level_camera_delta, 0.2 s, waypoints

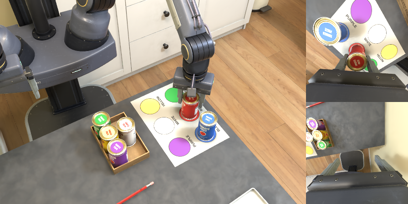R -354 634 505, 0 100 0, -91 0 -41, 110. L 109 815 642, 0 100 0, -96 0 27, 54. Camera 874, -1 79 62, 100 1 0

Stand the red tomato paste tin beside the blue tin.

R499500500 L500499500499499499516
